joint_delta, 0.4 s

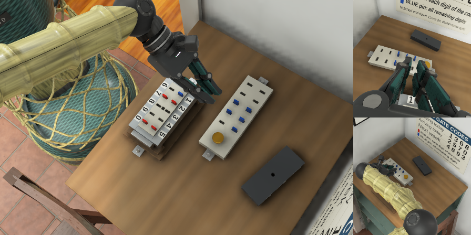R joints 115 2 69 111 58 70 107, 674 265 111, 71 17 -68, 24 -97 0, 14. Torso joints 593. Camera 954 64 858, -34 14 -93, 62 77 -11

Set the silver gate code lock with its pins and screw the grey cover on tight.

R466472482424478466474500
